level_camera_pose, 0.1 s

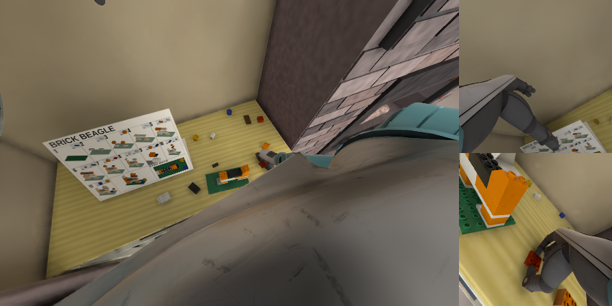R 166 700 305, 0 100 0, -57 0 82, 15, tips 17 25 107, 18 67 108, 6 44 66. L -235 94 375, 0 100 0, 53 0 -85, 96, tips 15 12 123, 21 -106 124, 4 -106 125. Base. Camera 1417, 0 88 47, 100 0 0
R542675326500600500443500582015t500500500i500500500m500500500 L441524344500600500553500415096t500500500i500500500m500500500 B500500500

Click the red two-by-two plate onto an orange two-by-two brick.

R541671326500600500443500582001t501514494i501486493m500500498
